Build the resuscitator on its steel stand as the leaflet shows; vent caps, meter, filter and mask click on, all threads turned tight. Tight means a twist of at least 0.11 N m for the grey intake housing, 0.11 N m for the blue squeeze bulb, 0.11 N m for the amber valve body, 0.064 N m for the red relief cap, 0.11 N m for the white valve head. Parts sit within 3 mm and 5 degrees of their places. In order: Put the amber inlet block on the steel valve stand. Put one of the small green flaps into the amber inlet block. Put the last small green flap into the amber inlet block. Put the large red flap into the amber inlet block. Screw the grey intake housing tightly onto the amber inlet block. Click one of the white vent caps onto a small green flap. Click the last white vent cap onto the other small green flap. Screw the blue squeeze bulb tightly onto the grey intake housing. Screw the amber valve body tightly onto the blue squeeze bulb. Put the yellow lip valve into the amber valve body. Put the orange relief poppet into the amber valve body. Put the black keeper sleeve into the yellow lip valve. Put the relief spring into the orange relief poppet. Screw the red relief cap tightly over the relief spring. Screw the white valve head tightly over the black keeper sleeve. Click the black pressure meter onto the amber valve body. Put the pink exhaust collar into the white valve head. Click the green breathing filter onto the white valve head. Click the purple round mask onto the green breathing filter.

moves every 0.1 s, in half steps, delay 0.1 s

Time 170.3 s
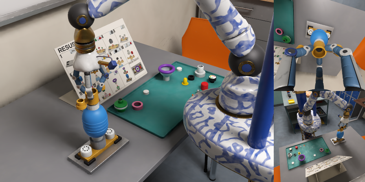C534 R457641467501600499411500454035t500474646i522512646m478513645e532550481

R500502500499608502500
R500502500499608502500
R500502500499610502500
R500502500498608499500
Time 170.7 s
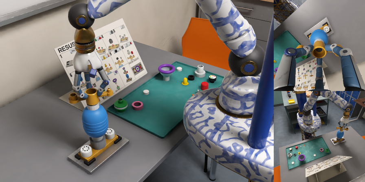C534 R457641467500600499405500532035t500474646i522512646m478513645e533549476

R500502500498608499500
R500502500500608500500
R500502500499606502500i473483483m527483484
R500502500499608502500
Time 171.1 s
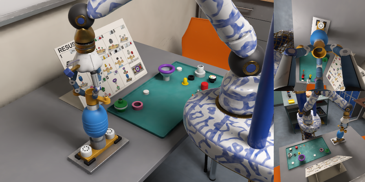C534 R457641467500600499456501590035t500474646i522512646m478513645e533549472

R500502500500610500500
R500502500500608500500
R500502500499608502500
R500502500499608502500
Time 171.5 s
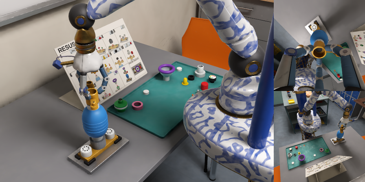C534 R457641467500600500534500594035t500474646i522512646m478513645e534548468

R500502500500610500500
R499502497498610499500
R498502499498604499500
R500504500500586500500e498504474
